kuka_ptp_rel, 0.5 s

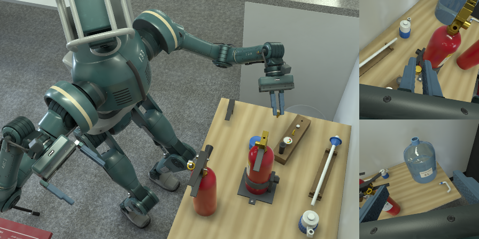R joints 0 72 66 136 90 -93 -152, 335 -381 487, 89 10 -44, 10 -99 -2, 110. L joints 36 37 -6 101 -107 82 -26, 554 238 275, 53 -62 -58, -76 -65 0, 12. Torso joints 347. Base. Camera 860 -541 1321, -43 43 -80, 78 62 -9

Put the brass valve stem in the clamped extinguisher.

L: PTP_REL {A1 14.09, A2 -8.12, A3 -9.77, A4 3.17, A5 -4.70, A6 5.96, A7 13.43}
L: GRIP(0.3)
